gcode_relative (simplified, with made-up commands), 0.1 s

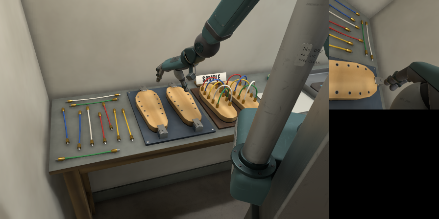R 337 435 125, 26 -3 -96, 25 97 4, 96, tips 15 -12 123, 21 106 124, 4 106 125. Base. Camera -437 279 612, 77 18 -61, 27 -96 6

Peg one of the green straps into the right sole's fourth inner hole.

G91 G1 X-0.5 Y-0.1 Z-0.7 A0.1 B-0.4 C0.2 S96.0
